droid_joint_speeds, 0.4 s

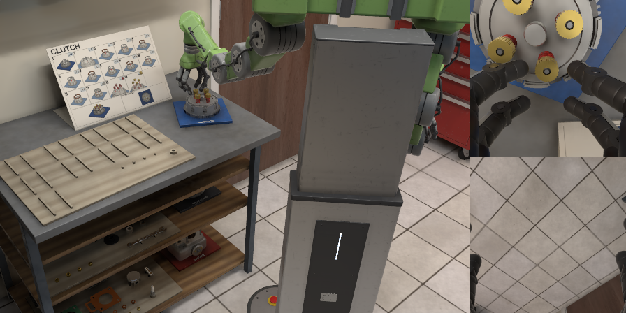R joints 20 -32 52 99 105 165 -5, 349 -296 85, 0 0 -100, 0 100 0, 126, tips 18 -74 147, 18 74 147, -18 74 147, -18 -74 147. L joints 30 44 3 57 131 133 51, 575 483 96, 0 0 -100, -64 77 0, 33, tips 19 24 146, 18 -25 146, -18 -24 146, -18 24 146. Torso joints 747. Base. Camera -1206 246 976, 83 3 -55, 6 -100 3

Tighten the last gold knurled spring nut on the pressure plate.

[0.00, 0.00, 0.00, 0.00, 0.00, 0.00, 0.00, 0.00, 0.000, 0.000, 0.000, 0.000, 0.000, 0.000, 0.000, 0.000, 0.000, 0.000, 0.000, 0.000, 0.02, -0.02, -0.02, 0.07, -0.01, 0.02, 0.64, 0.71, 0.000, 0.000, 0.000, 0.000, -0.003, 0.001, 0.000, 0.000, 0.000, 0.000, 0.000, 0.000, 0.000, 0.000, 0.000, 0.000]
